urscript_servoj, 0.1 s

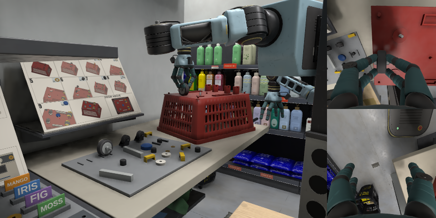R joints -12 15 7 126 18 -115 -86, 334 -301 46, 0 0 -100, 0 100 0, 112, tips 19 -66 131, 19 66 131, -19 66 131, -19 -66 131. L joints 75 58 -69 116 -94 101 -29, 425 220 227, 0 0 -100, 7 -100 0, 13, tips 19 15 129, 19 -14 130, -19 -15 130, -19 15 130. Torso joints 741. Base. Camera -444 859 303, 84 -52 -17, -52 -85 0
servoj([-0.2029, 0.2636, 0.1234, 2.1959, 0.3113, -2.0008, -1.5088]) # right
rq_move(0) # right
set_thumb([0.019, -0.066, 0.131]) # right
set_index([0.019, 0.066, 0.131]) # right
set_middle([-0.019, 0.066, 0.131]) # right
set_ring([-0.019, -0.066, 0.131]) # right
servoj([1.3005, 1.0097, -1.2027, 2.0311, -1.6399, 1.7564, -0.5133]) # left
rq_move(225) # left
set_thumb([0.019, 0.015, 0.129]) # left
set_index([0.019, -0.014, 0.130]) # left
set_middle([-0.019, -0.015, 0.130]) # left
set_ring([-0.019, 0.015, 0.130]) # left
set_torso([0.741])
set_base([0.000, 0.000, 0.0000])

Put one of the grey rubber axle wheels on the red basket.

servoj([1.3225, 0.9983, -1.1874, 2.0285, -1.6158, 1.7847, -0.4935]) # left
rq_move(255) # left
set_thumb([0.019, -0.009, 0.116]) # left
set_index([0.019, 0.022, 0.104]) # left
set_middle([-0.019, 0.023, 0.103]) # left
set_ring([-0.019, -0.023, 0.103]) # left
set_base([0.000, 0.000, -0.0005])
